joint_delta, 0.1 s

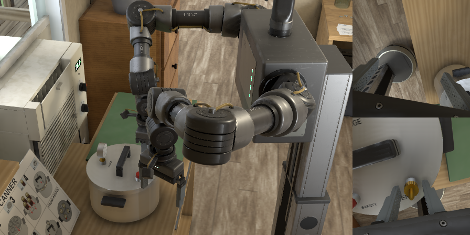R joints 93 9 -125 107 -56 -7 21, 438 -103 183, 0 0 -100, -27 -96 0, 38. L joints 117 49 -117 133 -74 9 -139, 400 316 369, 0 0 -100, 77 -64 0, 110. Torso joints 897. Base. Camera 441 1367 1334, -6 -82 -56, -100 6 2

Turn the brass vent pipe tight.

R498499496500504497198500 L495500501500500496500500 T503 B500500500
